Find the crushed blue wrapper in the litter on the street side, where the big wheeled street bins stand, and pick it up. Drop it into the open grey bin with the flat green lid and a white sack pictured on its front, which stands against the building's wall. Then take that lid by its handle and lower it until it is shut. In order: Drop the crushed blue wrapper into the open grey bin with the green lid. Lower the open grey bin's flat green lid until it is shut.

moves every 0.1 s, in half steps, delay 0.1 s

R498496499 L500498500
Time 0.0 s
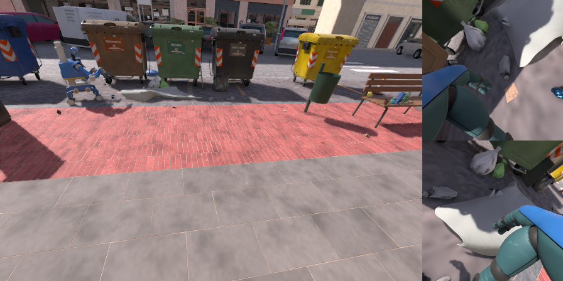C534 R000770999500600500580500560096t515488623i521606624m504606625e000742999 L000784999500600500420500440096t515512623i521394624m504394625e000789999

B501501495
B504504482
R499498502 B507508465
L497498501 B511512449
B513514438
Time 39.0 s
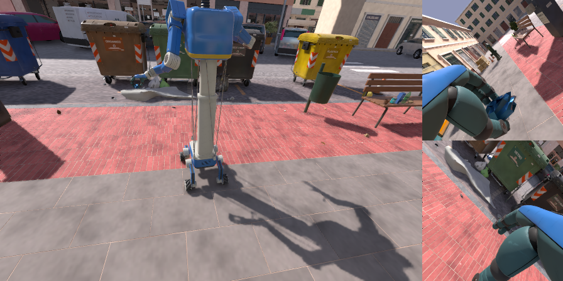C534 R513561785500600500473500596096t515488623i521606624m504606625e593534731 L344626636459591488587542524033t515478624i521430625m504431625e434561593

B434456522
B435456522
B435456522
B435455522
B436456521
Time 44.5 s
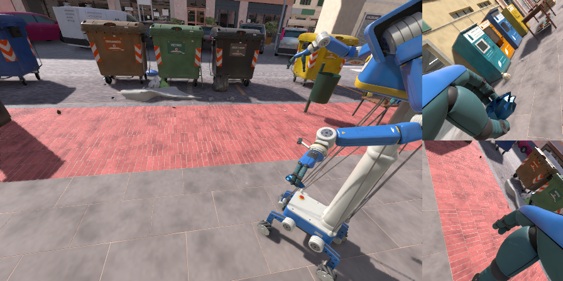C534 R660561586500600500425500567096t515488623i521606624m504606625e757534586 L597626370472591468560542568033t515478624i521430625m504431625e697561384

B421496522
B421495521
B422495521
B424496521
B424496521
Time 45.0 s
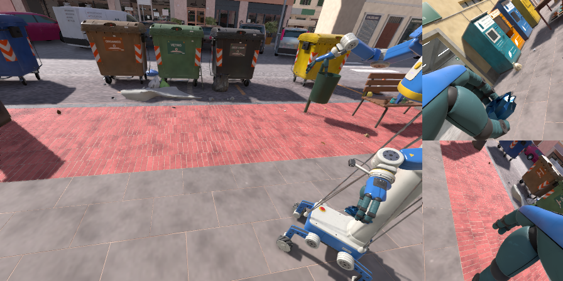C534 R685561553500600500420500560096t515488623i521606624m504606625e784534559 L641626332475591466554542573033t515478624i521430625m504431625e744561353

B425496520
B427496520
B429497520
B432497519
B434496518
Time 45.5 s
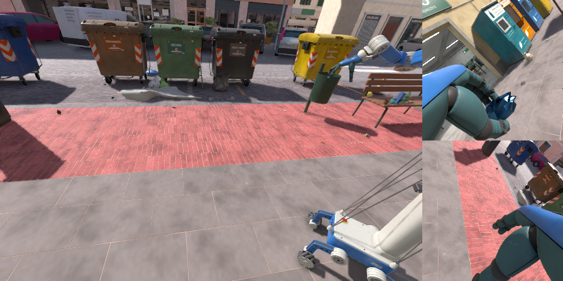C534 R708561527500600500416500554096t515488623i521606624m504606625e806534540 L680626304477591464549542576033t515478624i521430625m504431625e781561331

B437496517
B439497517
B442498516
B445497515
B449497514
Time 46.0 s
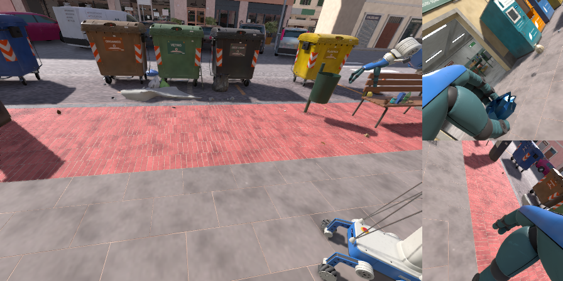C534 R727561509500600500413500549096t515488623i521606624m504606625e822534528 L711625284479591463545542579033t515478624i521430625m504431625e807561318

B453498513
B457499512
B460498511
B464498510
B469498509
